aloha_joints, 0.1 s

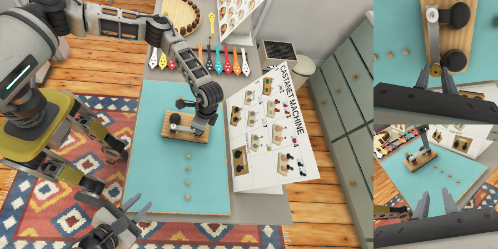R joints 65 68 -82 111 -65 34 -50, 446 -147 151, 28 77 -57, 94 -34 0, 29. L joints 77 28 -82 72 -102 88 -144, 539 163 96, 0 0 -100, 12 99 0, 25. Torso joints 444. Base. Camera 538 -186 745, -7 47 -88, 95 29 8
[1.338, 0.492, -1.424, 1.254, -1.775, 1.539, -2.507, 0.23, 1.142, 1.179, -1.423, 1.939, -1.128, 0.601, -0.865, 0.26, 0.444, 0.000, 0.000, 0.000]

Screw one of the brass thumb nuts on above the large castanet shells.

[1.342, 0.493, -1.432, 1.253, -1.769, 1.535, -2.649, 0.36, 1.142, 1.179, -1.423, 1.939, -1.128, 0.601, -0.864, 0.26, 0.444, 0.000, 0.000, 0.000]
